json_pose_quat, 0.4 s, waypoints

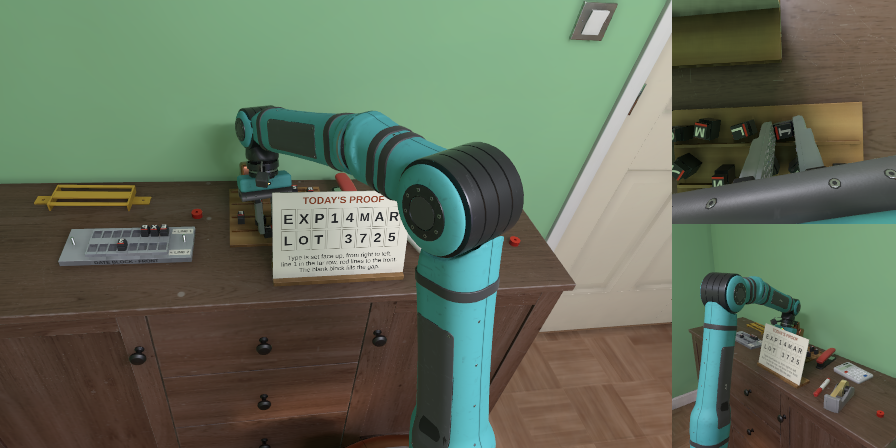R 568 339 33, -34 -11 -93, -30 95 0, 21. Camera -249 284 745, 76 -9 -64, -4 -99 9
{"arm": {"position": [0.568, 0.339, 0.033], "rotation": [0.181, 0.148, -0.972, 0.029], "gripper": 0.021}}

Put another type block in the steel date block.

{"arm": {"position": [0.569, 0.339, 0.052], "rotation": [0.181, 0.153, -0.971, 0.028], "gripper": 0.000}}
